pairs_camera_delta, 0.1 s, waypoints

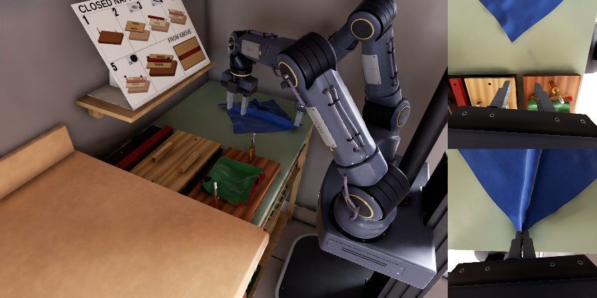R 297 -108 1203, -8 77 63, 36 -57 74, 2. L 43 -140 1008, -7 76 65, 81 41 -41, 45. Base. Camera 680, 1 -79 -61

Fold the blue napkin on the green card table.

R: position x=+0 y=+0 z=+0 rotation rx=+0.0 ry=+0.1 rz=-0.2 grip=-2 | L: position x=+5 y=-4 z=+49 rotation rx=+2.5 ry=-0.5 rz=+0.8 grip=-1 | base forward=+0 left=+0 turn_left=+0.0
